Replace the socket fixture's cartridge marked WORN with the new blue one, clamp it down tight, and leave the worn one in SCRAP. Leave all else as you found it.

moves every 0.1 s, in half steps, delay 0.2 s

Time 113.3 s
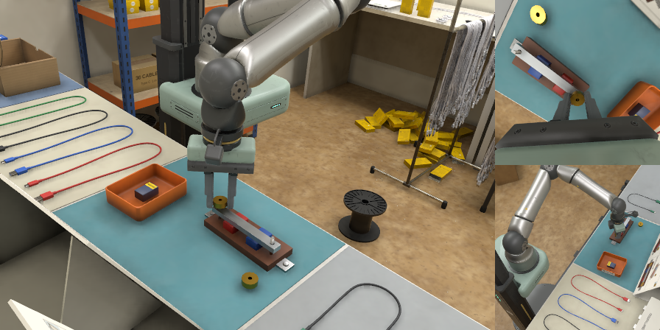C531 R493624413500600500400500501026e550538479

R500502502502468500500
R500502500500438500500e491486502
R500500500500410500500
R500500500500398500500
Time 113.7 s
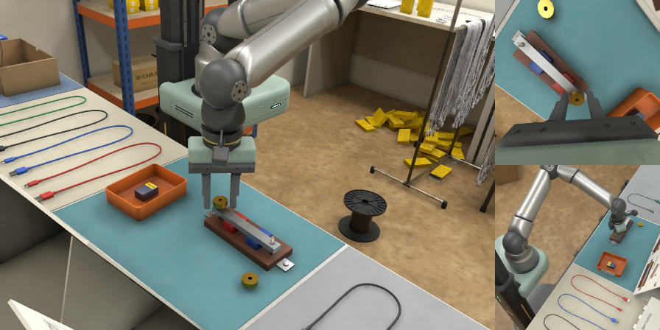C531 R493624414500600501401500483036e549537479

R500498500500396500500e479468503
R500498500500398500500
R500500500500396500500
R498500500500396500500e473468502
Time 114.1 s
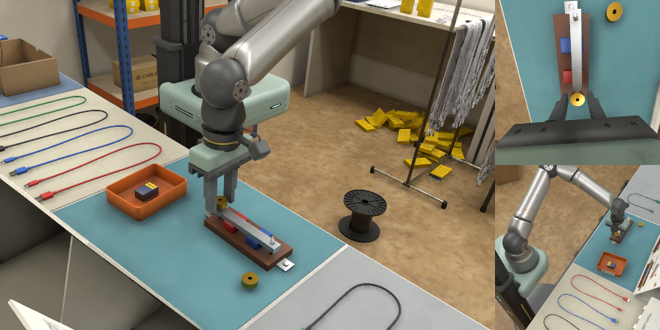C531 R493624414499600500442500419036e545531480

R500500500500398500500
R502500500500398500500
R500498500500396500500e469470501
R500498500500396500500
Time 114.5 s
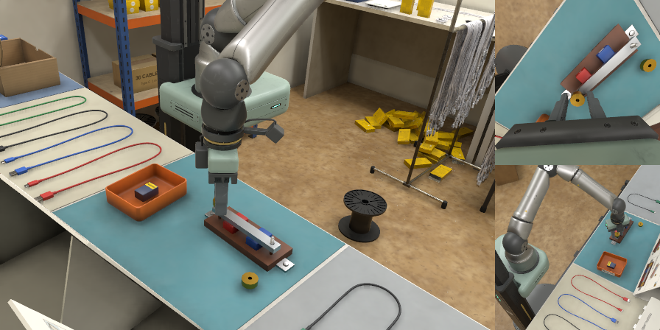C531 R494624414500600500518500402036e539524480

R500500500500398500500
R500500500500398500500
R500500500500396500500e465478500
R500498500500398500500
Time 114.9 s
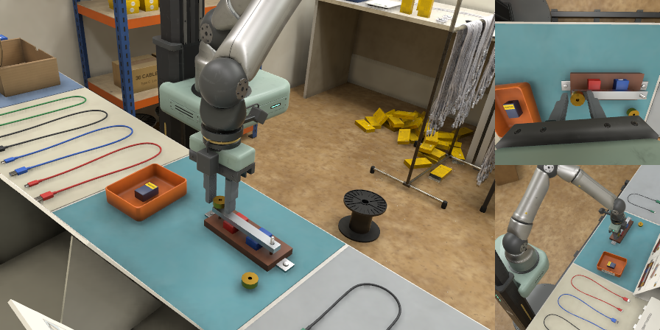C531 R494624414500600499583500445036e531517481

R500500500500398500500
R500500500500398500500
R500500500500398500500e465484500
R500498500500396500500
